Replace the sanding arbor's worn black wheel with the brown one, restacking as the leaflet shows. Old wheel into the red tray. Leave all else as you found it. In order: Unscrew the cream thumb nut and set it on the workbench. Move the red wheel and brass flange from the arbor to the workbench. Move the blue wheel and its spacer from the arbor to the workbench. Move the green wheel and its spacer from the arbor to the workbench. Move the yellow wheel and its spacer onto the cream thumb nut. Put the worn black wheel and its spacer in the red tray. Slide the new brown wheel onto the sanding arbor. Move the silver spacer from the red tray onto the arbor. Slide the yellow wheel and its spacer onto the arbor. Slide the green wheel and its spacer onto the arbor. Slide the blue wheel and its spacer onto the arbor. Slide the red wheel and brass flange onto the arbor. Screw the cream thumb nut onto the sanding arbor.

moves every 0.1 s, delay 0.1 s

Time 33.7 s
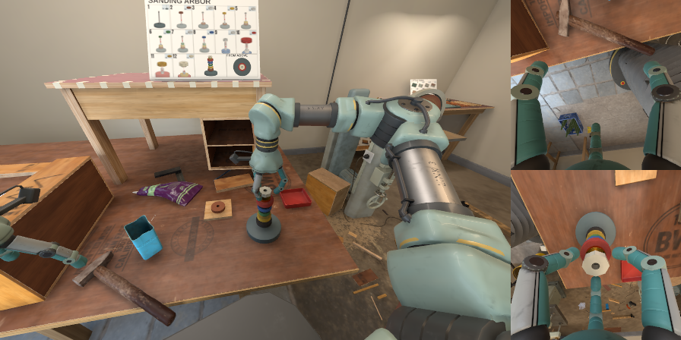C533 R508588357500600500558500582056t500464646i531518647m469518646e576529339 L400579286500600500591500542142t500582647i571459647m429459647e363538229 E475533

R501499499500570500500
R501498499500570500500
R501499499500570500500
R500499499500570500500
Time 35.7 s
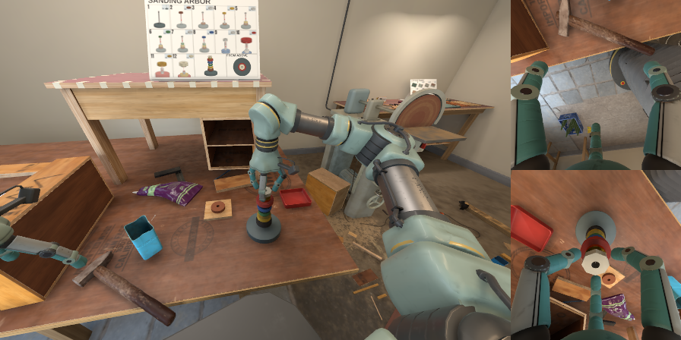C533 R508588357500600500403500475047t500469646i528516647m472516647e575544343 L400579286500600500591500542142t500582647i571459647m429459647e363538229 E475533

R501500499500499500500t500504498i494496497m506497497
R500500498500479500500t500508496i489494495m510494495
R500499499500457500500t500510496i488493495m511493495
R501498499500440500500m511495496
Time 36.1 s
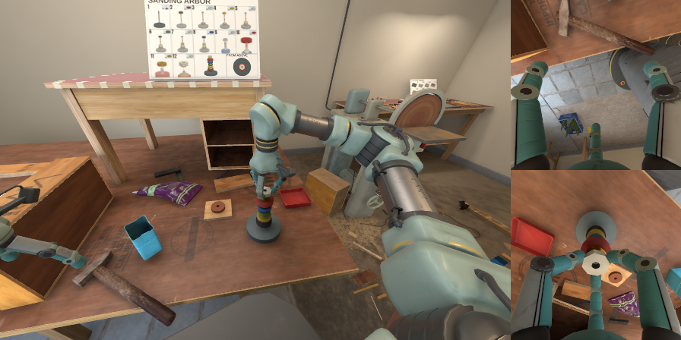C533 R508589357500600500402500479036t500473646i522513646m478512645e576544343 L400579286500600500591500542142t500582647i571459647m429459647e363538229 E475533

R501498499501432500500i490493496
R501498499501431500500
R500498499501430500500
R501498499500430500500
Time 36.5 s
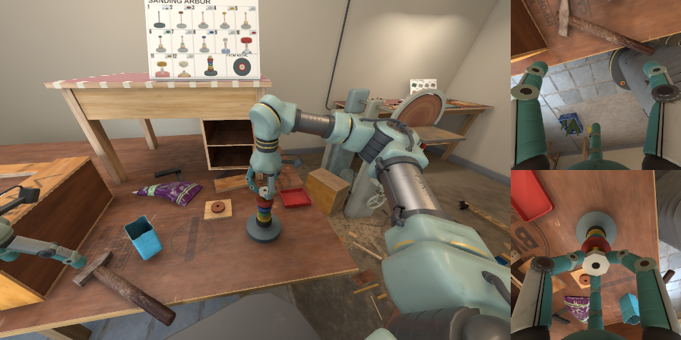C533 R508589357500600500439500421035t500474645i521513646m478512645e576541342 L400579286500600500591500542142t500582647i571459647m429459647e363538229 E475533

R500498499500430500500
R500498499500430500500i490492495
R500498500500430500500
R501498500500430500500
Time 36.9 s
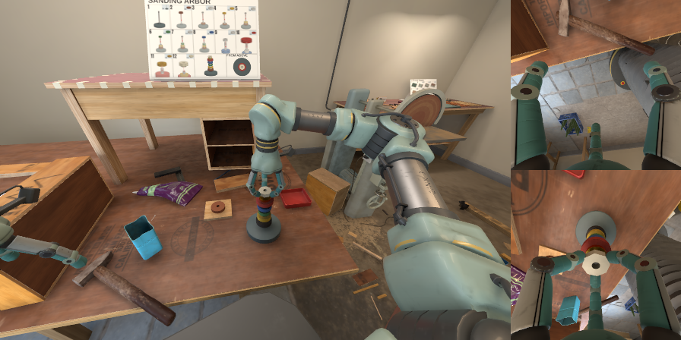C533 R508588357500600500511500401035t500474645i522513646m478512645e577537341 L400579286500600500591500542142t500582647i571459647m429459647e363538229 E475533

R500498500501430500500
R500498499501430500500
R500498500501430500500
R500498500500430500500
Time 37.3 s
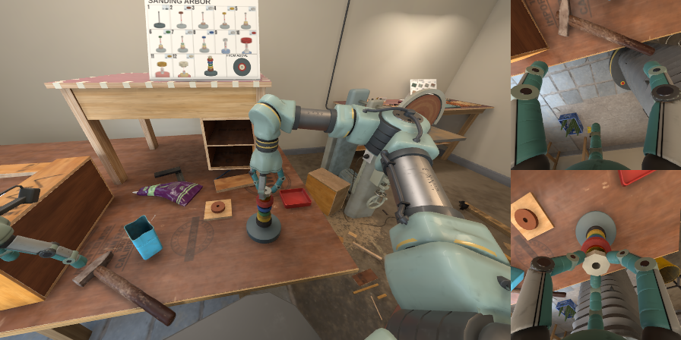C533 R508588357500600500578500437035t500475645i522514646m478512645e577534341 L400579286500600500591500542142t500582647i571459647m429459647e363538230 E475533

R500498500500430500500i490491495m512495495
R500498500500430500500
R500498500500430501500
R500498500500430501500
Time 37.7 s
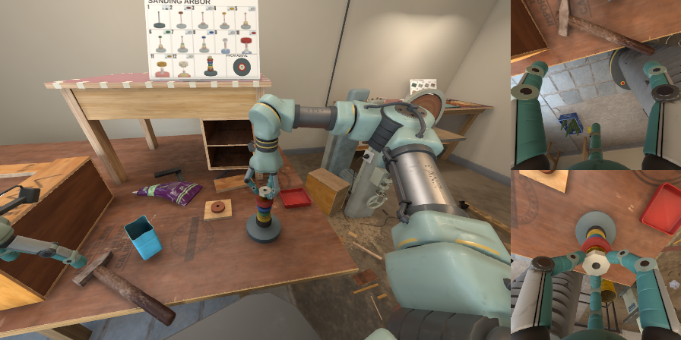C533 R508588357500600500600500510035t500475645i521514646m478512645e576531340 L400579286500600500591500542142t500582647i571459647m429459647e363538230 E475533

R500498500500430501500
R500498500501430500500
R499498499501430500500
R499498499501430500500i491491495m512496495
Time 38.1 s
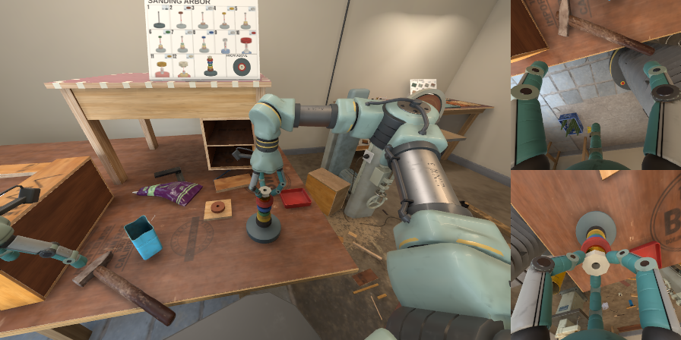C533 R508588357500600500564500577035t500474645i521513645m478512645e576529339 L400579286500600500591500542142t500582647i571459647m429459647e363538230 E475533

R499498499500433500500
R500497499500451500500
R499496499
R499496499
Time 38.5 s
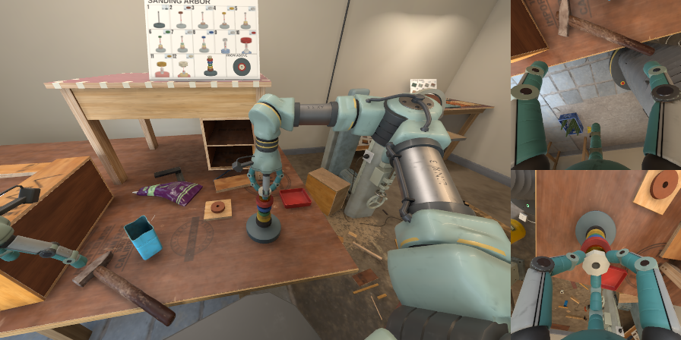C533 R508588357500600500496500600035t500474645i522512646m479513645e576527338 L400579286500600500591500542142t500582647i571459647m429459647e363538230 E475533

hold
hold
hold
R500489499
R498481497m510495496
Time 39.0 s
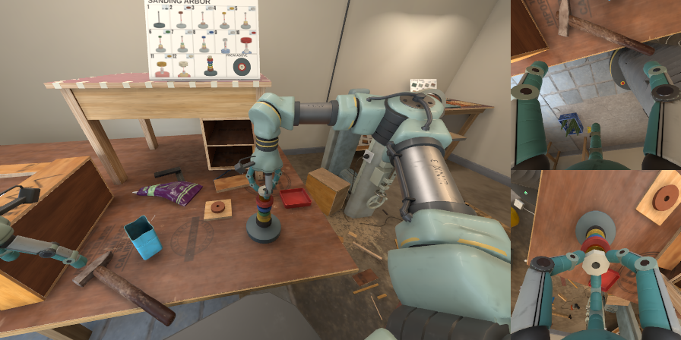C533 R508588357500600500487500599035t500474645i522512646m479513645e576526338 L400579286500600500591500542142t500582647i571459647m429459647e363538229 E475533

R488474489500501500500
R476476479500502500500
R462483469500503500500
R453492463500504500500
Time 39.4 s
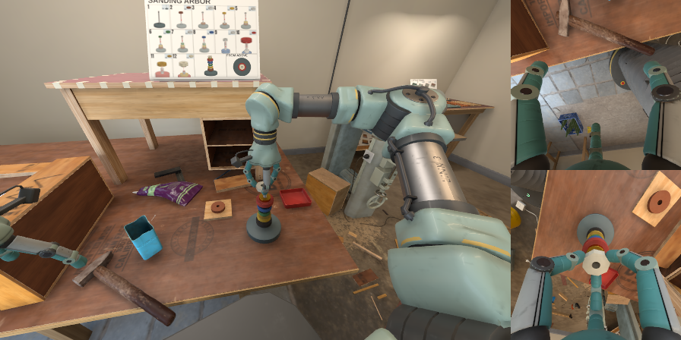C533 R505581355500600500488500599035t500474645i523512646m479513645e574523337 L400579286500600500591500542142t500582647i571459647m429459647e363538229 E475533

R450505460500504500500i488493495m509495497
R452518461500504500500
R462535468500504501500
R473548476
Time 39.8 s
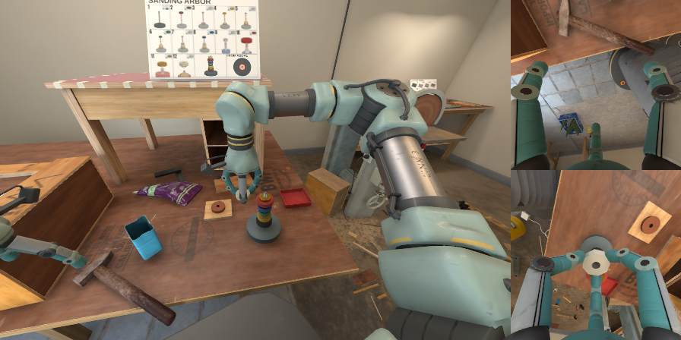C533 R490582343501600500492500600035t500474645i523512646m479513645e560521340 L400579286500600500591500542142t500582647i571459647m429459647e363538230 E475533

R485559486499502501500
R494564493
R499567498500501500500
R501567499
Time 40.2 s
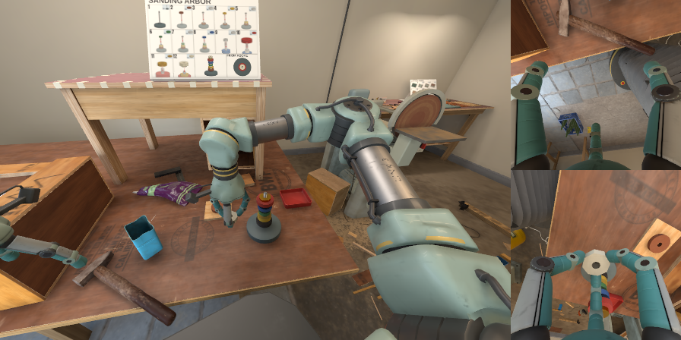C533 R483599337500600500495500600035t500474645i523512646m479513645e552531344 L400579286500600500591500542142t500582647i571459647m429459647e363538230 E475533

R501566499500501501500
R501563499500501501500
R501552499
R501539500
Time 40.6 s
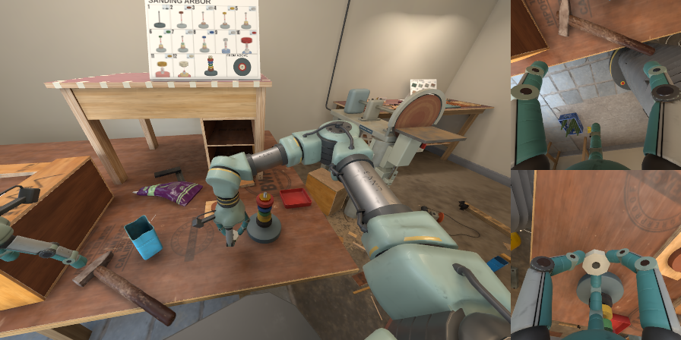C533 R483621337500600500496500600035t500474645i523512646m479513645e550545347 L400579286500600500591500542142t500582647i571459647m429459647e363538229 E475533

R501522499
Ri488493495m509494496
hold
hold
